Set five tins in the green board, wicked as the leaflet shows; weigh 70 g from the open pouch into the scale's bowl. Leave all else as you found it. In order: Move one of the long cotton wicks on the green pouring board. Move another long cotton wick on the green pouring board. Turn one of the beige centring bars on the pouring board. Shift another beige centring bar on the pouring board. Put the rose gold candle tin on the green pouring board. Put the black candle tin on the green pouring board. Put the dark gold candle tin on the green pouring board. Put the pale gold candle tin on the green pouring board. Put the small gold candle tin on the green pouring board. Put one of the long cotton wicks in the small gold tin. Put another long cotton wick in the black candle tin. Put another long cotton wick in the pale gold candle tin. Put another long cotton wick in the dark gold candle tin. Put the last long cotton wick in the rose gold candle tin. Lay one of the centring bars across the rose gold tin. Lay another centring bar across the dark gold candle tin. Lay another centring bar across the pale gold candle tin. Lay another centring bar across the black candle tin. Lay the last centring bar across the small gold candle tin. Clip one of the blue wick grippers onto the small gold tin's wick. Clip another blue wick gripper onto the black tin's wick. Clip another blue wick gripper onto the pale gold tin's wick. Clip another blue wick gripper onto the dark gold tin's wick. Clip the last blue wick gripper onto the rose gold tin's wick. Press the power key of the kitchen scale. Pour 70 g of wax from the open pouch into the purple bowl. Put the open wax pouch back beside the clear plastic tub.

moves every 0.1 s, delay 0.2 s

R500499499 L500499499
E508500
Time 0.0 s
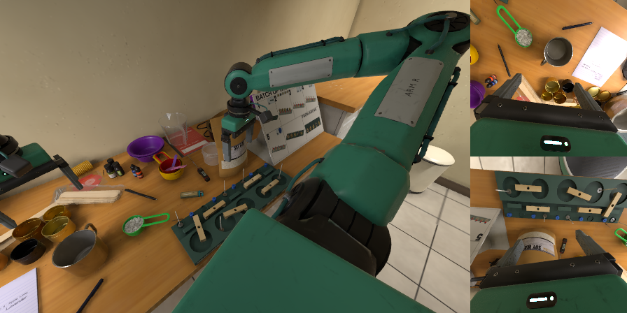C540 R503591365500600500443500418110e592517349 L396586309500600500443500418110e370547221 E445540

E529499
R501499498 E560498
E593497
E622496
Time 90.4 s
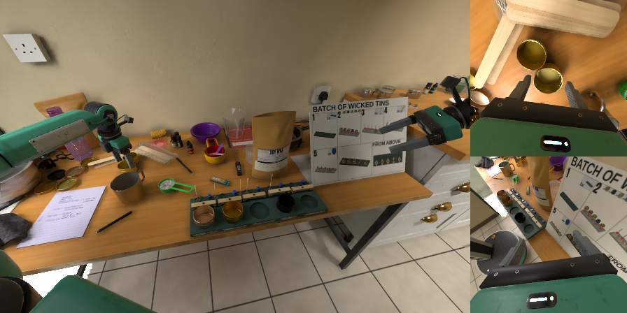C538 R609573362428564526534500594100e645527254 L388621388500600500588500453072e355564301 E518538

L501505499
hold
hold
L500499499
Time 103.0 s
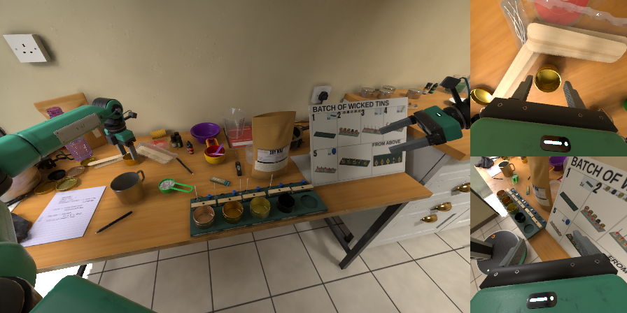C538 R609573362428564526534500594100e645527254 L385623403500600500588500453066e363566312 E518538

hold
hold
hold
L501498499500500500496
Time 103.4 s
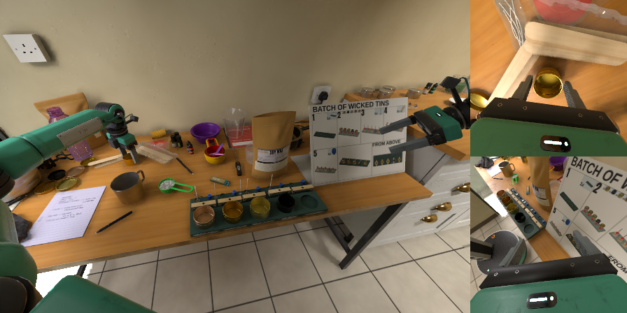C538 R609573362428564526534500594100e645527254 L385625403500600500588500453066e363567312 E518538

hold
hold
L500499499501500500496
hold
L500499498500500500496
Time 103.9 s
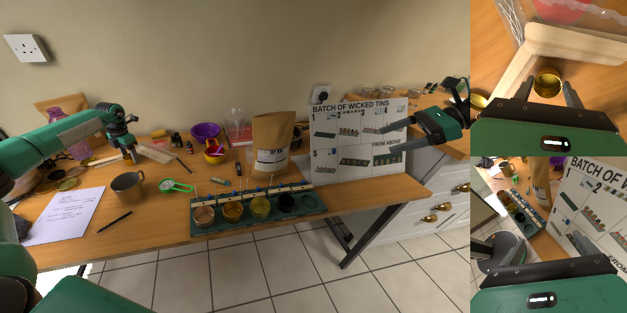C538 R609573362428564526534500594100e645527254 L385625403500600500588500453058e363567312 E518538

hold
L500498499500500500496
hold
L500498499500500500496
L501493499
L501483499
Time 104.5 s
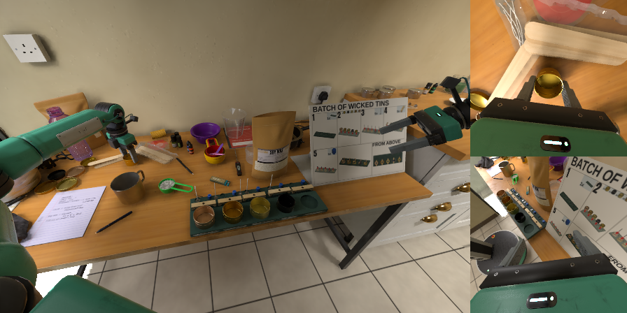C538 R609573362428564526534500594100e645527254 L385625403500600500588500453053e363567312 E518538

L501470498
L501458497
L507453495e501487503
L517455491
